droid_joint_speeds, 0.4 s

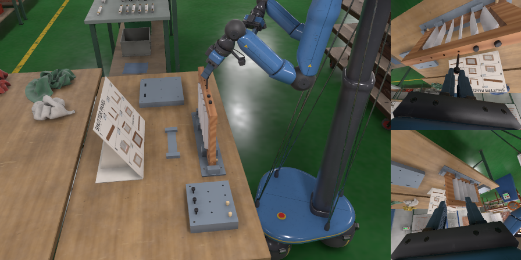R joints 21 -7 127 51 -111 -67, 403 -164 341, 25 69 -68, -94 34 0, 45. L joints 13 -1 133 10 -103 -15, 474 269 356, 50 -6 -87, 11 99 0, 12. Torso joints 845. Base. Camera 121 1463 982, 26 -77 -59, -95 -31 -2

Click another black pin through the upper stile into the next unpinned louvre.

[0.00, 0.00, 0.00, 0.00, 0.00, 0.00, 0.52, -0.02, 0.03, -0.06, -0.02, -0.05, 0.01, 1.00, 0.000, 0.000, 0.000, 0.000]
